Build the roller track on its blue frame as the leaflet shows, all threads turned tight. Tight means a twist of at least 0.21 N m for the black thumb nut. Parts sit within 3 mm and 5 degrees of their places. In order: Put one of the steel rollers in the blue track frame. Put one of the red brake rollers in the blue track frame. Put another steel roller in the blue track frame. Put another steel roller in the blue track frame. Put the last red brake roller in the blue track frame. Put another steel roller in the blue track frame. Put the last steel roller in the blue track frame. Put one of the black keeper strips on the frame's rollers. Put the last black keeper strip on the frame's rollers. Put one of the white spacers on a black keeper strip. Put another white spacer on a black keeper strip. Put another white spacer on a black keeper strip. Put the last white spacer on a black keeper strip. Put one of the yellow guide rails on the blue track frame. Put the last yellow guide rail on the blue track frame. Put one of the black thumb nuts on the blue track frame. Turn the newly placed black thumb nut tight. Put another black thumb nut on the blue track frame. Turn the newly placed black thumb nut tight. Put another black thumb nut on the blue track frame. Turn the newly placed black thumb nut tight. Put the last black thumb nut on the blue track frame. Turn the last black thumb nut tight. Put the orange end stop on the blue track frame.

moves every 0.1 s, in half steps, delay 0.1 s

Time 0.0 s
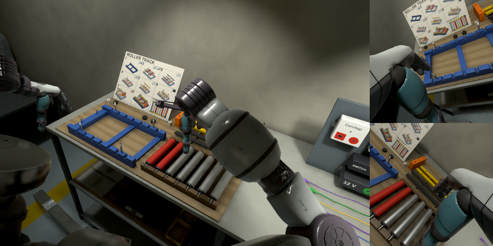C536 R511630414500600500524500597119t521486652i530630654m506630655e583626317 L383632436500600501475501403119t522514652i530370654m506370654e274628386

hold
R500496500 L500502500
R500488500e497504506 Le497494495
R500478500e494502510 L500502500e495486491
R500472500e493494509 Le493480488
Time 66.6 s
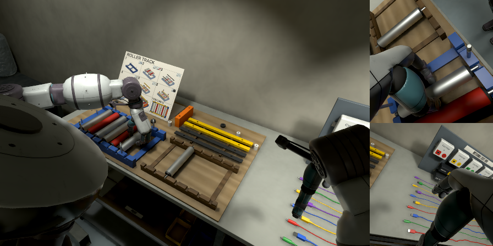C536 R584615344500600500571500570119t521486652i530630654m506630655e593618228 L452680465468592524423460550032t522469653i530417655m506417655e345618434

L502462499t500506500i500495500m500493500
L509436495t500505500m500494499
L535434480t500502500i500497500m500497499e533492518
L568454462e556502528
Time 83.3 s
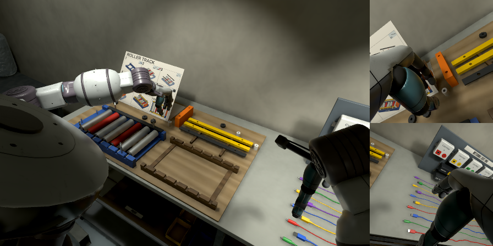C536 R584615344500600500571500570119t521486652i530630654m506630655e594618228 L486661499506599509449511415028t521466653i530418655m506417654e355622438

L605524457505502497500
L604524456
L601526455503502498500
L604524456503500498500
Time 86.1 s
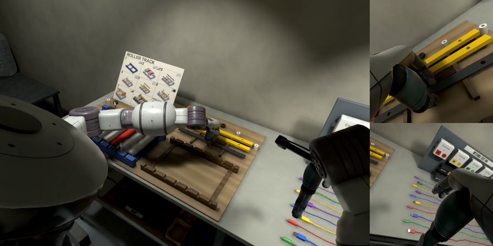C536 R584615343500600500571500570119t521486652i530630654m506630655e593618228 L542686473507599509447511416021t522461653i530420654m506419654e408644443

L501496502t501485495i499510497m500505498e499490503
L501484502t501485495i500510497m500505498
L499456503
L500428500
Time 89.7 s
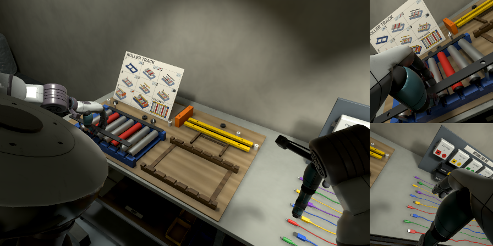C536 R584615344500600500571500570119t521486652i530630654m506630655e593618228 L414661456506599509448511415017t522459652i530422654m506422653e296580378

L502512499498498501500
L502516499
L500518500
hold
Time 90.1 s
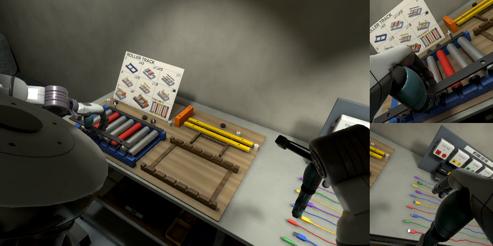C536 R584615344500600500571500570119t521486652i530630654m506630655e593618228 L414663456506600508449510415017t522459652i530422654m506422653e297581379

L499508498
L500508500500500500500
hold
hold
L500498500
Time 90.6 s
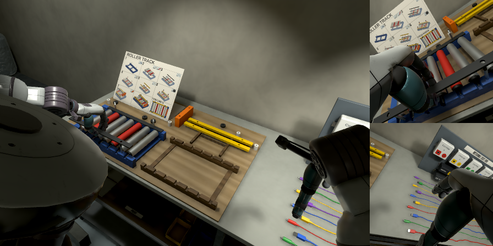C536 R584615343500600500571500570119t521486652i530630654m506630655e593618228 L414664456506599509449510415017t522459652i530422654m506422653e297581379

L500490500
L500490500498502501500
L500494500498504501500
L500500500498504501500
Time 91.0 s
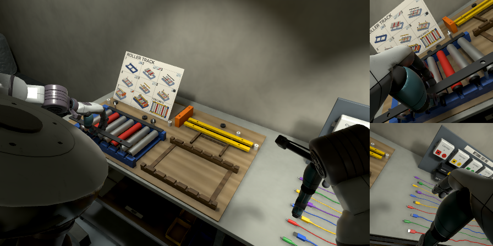C536 R584615344500600500571500570119t521486652i530630654m506630655e593618228 L414662456506600508448509415017t522460652i530422654m506422653e297580379

hold
hold
hold
L498500501
L499502503500502500500
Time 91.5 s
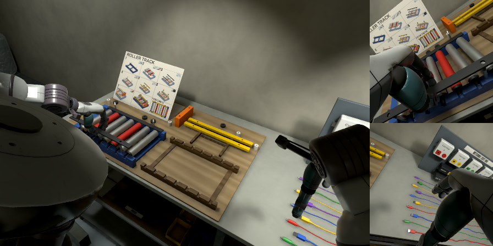C536 R584615344500600500571500570119t521486652i530630654m506630655e593618228 L414662456505600507447509416017t522460652i530422654m506422653e297580379

L498508501
L500514500
L500512500
hold
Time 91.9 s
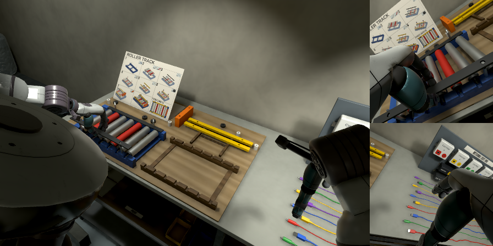C536 R584615344500600500571500570119t521486652i530630654m506630655e593618228 L414664456506600507446509416017t522460652i530422654m506422653e297580379

hold
hold
L500518500
L500538500
L500548500499500498500e503520512
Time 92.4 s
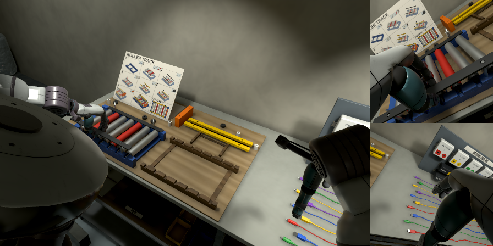C536 R584615343500600500571500570119t521486652i530630654m506630655e593618228 L414666456506600507446509416017t522460652i530422654m506422653e297580380

L500544500t501489497i500507498m500504498
L502530499t500496499i500502499m500501499
L499514498t500501500i500499500m500499500
L499504498
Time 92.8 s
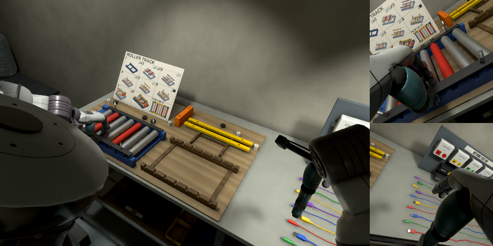C536 R584615344500600500571500570119t521486652i530630654m506630655e593618228 L414674456506600506446509416018t522460653i530422654m506422653e298583382

Li500499500m500499500
L500500500t500501500i500499500m500499500
L501492502t500502500i500497500m500497500
L505464501m500498500
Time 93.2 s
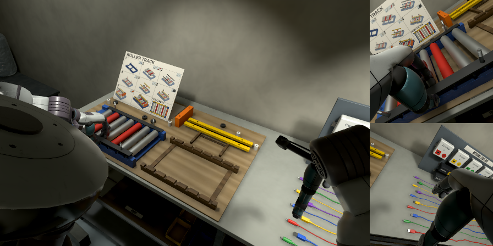C536 R584615343500600500571500570119t521486652i530630654m506630655e593618228 L414674456507600507446509416021t522462653i530421654m506420653e298583382

L519438501i500499501m500500501
L555444503498502501500t500498500m500499501
L592470506498504501500t500493498i500504499m500501500e536546581
L615494511499504503500t500501500i500501500m500501500
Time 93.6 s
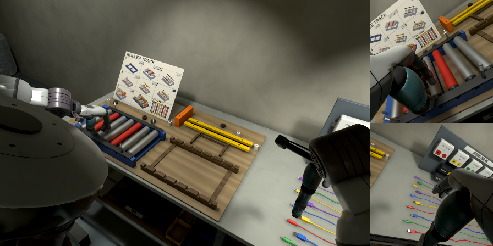C536 R584615343500600500571500570119t521486652i530630654m506630655e593618228 L418665456506600507446509416024t522463653i530419655m506419654e299582384

L621504513499504503500
L621506508498504501500i500499501
L619504505500506500500t500502501
L617504506500506500500
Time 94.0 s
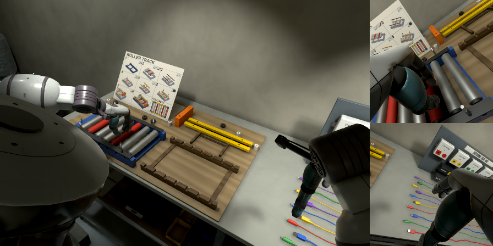C536 R584616344500600500571500570119t521486652i530630654m506630655e593618228 L442665458505600505443507418024t522463653i530420655m506419654e312596406

L618504507
L619506509500504500500
L619506509501506502500
L618506507501506502500e614558568
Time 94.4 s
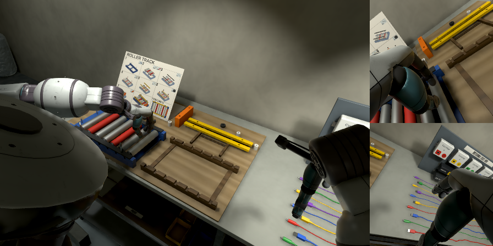C536 R584615344500600500571500570119t521486652i530630654m506630655e593618228 L466665459505600504441506420024t521464653i530420655m506420654e331612425

L618504507500504500500
L618502507500504500500
L617506506500504500500
L618506507500506500500
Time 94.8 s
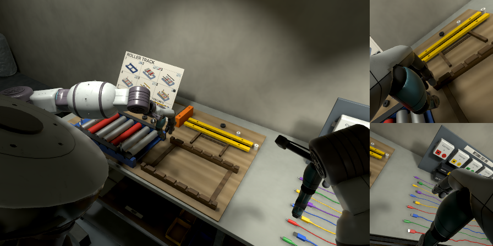C536 R584615344500600500571500570119t521486652i530630654m506630655e594618228 L490666461504600503438505422024t521464653i530420655m506420654e355623438

L618506507e619530530
L618506507501504502500e616522525
L618504507501504502500e615518518
L618506507500506500500e615518511
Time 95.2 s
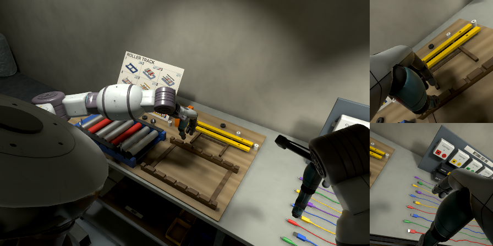C536 R584615344500600500571500570119t521486652i530630654m506630655e593618228 L515667462503600502435504424024t521464653i530420655m506420654e380630444

L618506507e614516505
L617506510502504499500e614512501
L617504510502506499500e614508496
L619506509500506500500e615504491
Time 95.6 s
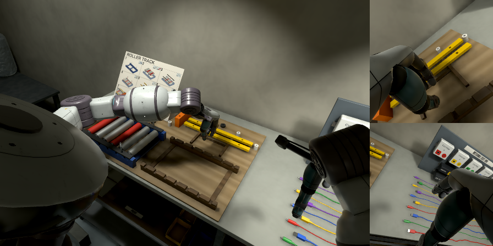C536 R584615344500600500571500570119t521486652i530630654m506630655e593618228 L539669463502600501433503426024t521464653i530420655m506420654e405633446

L618506507500504500500e614502484
L616504508502504499500e613498480
L616506508502504499500e610496475
L617504510502504499500e614492468
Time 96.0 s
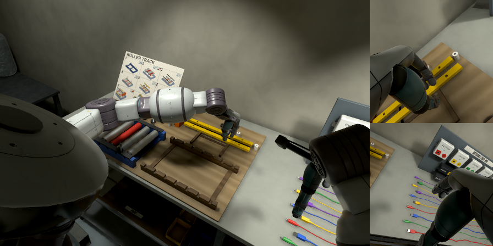C536 R584615344500600500571500570119t521486652i530630654m506630655e593618228 L563670465501600500430501428024t521464653i530420655m506420654e429633443

L617506510500504500500e614488461
L617508510501506497500e615486456
L610516510e612488450
L581534508502502499500
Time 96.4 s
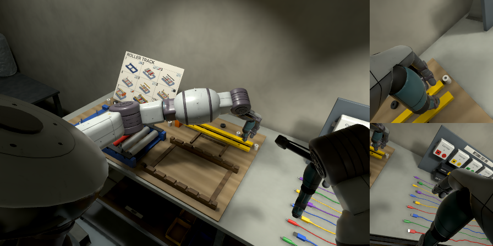C536 R584615344500600500571500570119t521486652i530630654m506630655e593618228 L587671466500600499428500431024t521464653i530420655m506420654e453631435

L545550506502502499500
L516542507
L501518506
hold
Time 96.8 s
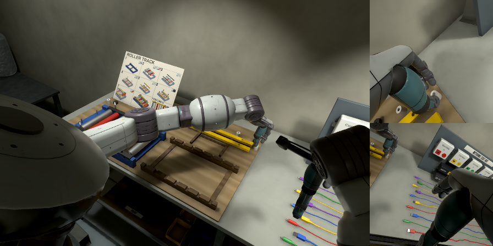C536 R584616343500600500571500570119t521486652i530630654m506630655e593618228 L599679467499600499426499432024t521464653i530420655m506420654e466632428

hold
L498516501
L498530504502500499500
L498538504
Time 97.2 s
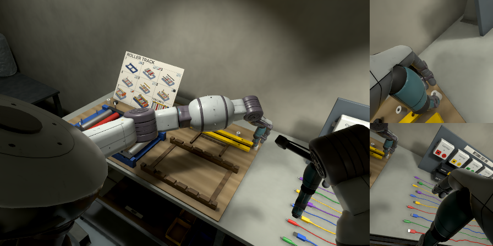C536 R584615343500600500571500570119t521486652i530630654m506630655e593618228 L599679467501600500426500432024t521464653i530420655m506420654e465632428

L499532503t500498500i500503500m500501500
L500522500t500495500i500506500m500504500
L500512500t500495500i500506500
L500506500t500495500i500506500m499504500
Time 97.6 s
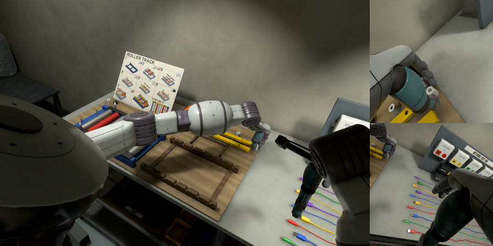C536 R584615344500600500571500570119t521486652i530630654m506630655e593618228 L599686468501600500426501432020t522462653i530422655m506421654e465636427

Lt500495500i500506500m499504500
Lt500495500i500507500m500504501
L500500500t500501500i500502499m500505500
Lt500493498i500506498m500501499
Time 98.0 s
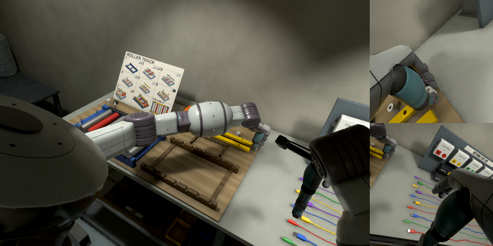C536 R584615344500600500571500570119t521486652i530630654m506630655e593618228 L599687468501600501426501432011t522458654i530428656m505425655e465636427

L500500500t501486495i500509496m500502497
L500494500t501485495m501501498
L497482499m501503499
L489458497500502500500i499509497m500505498e486478515
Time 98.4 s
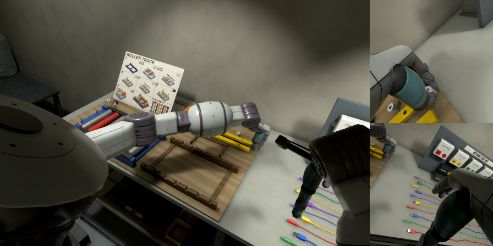C536 R584616344500600500571500570119t521486652i530630654m506630655e593618228 L599686468501600501426501432008t521456653i530430655m506425654e465636427

L474438495500506500500m500506498
L441440490500514500500t503487496i499510497
L408462485498522501500t503485496i499511496m501506498
L388478482498526501500t503483495i499512496m501506498e375508552
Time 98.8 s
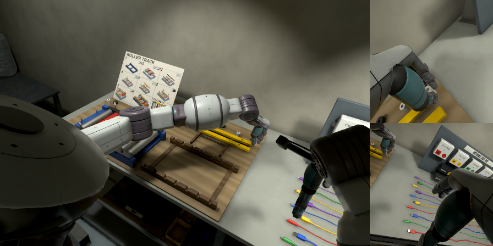C536 R584616343500600500571500570119t521486652i530630654m506630655e593618228 L593676466501600501423502436008t521456653i530430655m505425654e458633432

L384482480498526501500e374506546
L383484478498526501500e374502539
L385488477497528502500e378504530
L386484479497528502500e381498523
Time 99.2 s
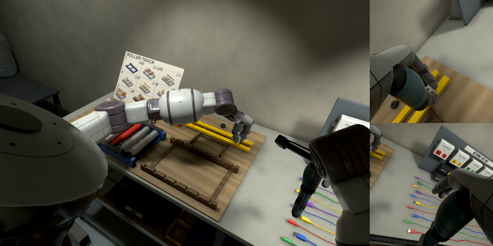C536 R584616344500600500571500570119t521486652i530630654m506630655e593618228 L570672462501600502413502450008t521456653i530430655m506425654e432634442

L386484479497528502500e383494518
L384486480497528502500e384492512
L386484479498528501500e386490507
L386484479498528501500e387486501
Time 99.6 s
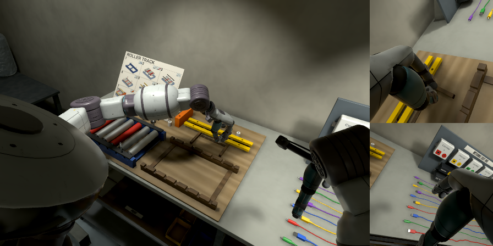C536 R584616344500600500571500570119t521486652i530630654m506630655e593618228 L547669458501600502405502468008t521456653i530431655m506425654e408633446

L386488479497528502500e389484496
L386484479497528502500
L386484479497528502500
L386486479498528501500
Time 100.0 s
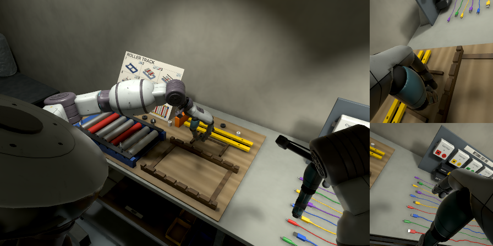C536 R584615344500600500571500570119t521486652i530630654m506630655e593618228 L524666454501600502401502487008t521456653i530431655m506425654e384630445

L385484482498526501500
L384486480497526502500
L386484479497528502500
L386484479497528502500e403458464
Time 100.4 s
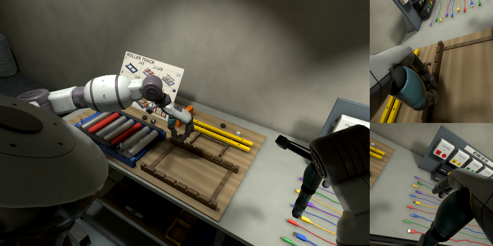C536 R584615344500600500571500570119t521486652i530630654m506630655e593618228 L500663450502600502400501506008t521456653i530431655m506425654e362626440

L386484479498528501500t504483495m500507497
L384484480498528501500
L384486480498528501500
L385484482498526504500
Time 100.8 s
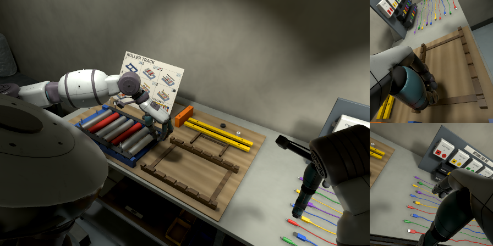C536 R584615344500600500571500570119t521486652i530630654m506630655e593618228 L477660445502600501403501525008t522456653i530430655m506426654e342617432

L387486481498526504500
L387484481498528501500
L388486480498528501500
L409500484498522501500
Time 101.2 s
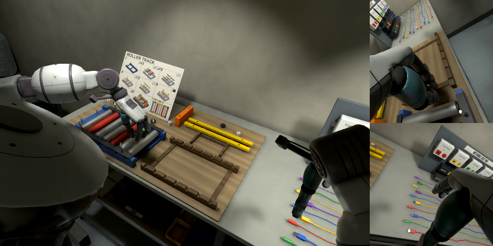C536 R584616344500600500571500570119t521486652i530630654m506630655e593618228 L454656441501600501410500543008t522456653i530430655m506426654e325606420

L437518488497514502500
L467520496497508502500
hold
hold
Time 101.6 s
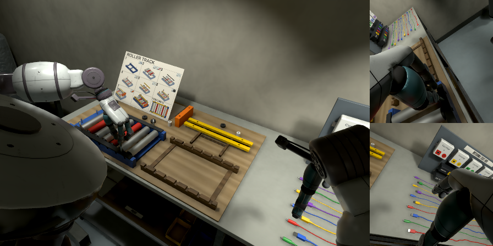C536 R584615343500600500571500570119t521486652i530630654m506630655e593618228 L440658438501600500415501553008t522456653i530430655m506426654e316599412

hold
L500504500499500503500
L502510499498500504500
L502516499
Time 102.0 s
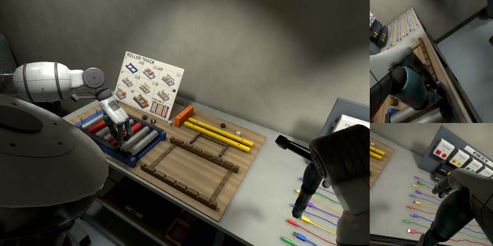C536 R584615344500600500571500570119t521486652i530630654m506630655e593618228 L440658439500600500415500553008t522456653i530430655m505426654e317599412

L500518500
L500512500
hold
L500500500
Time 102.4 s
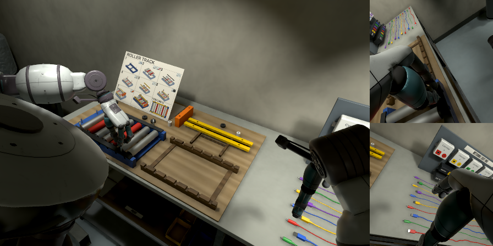C536 R584615344500600500571500570119t521486652i530630654m506630655e593618228 L440662438499600499415500553008t522456653i530430655m506426654e318600413

hold
L500504500
L500522500
L500540500
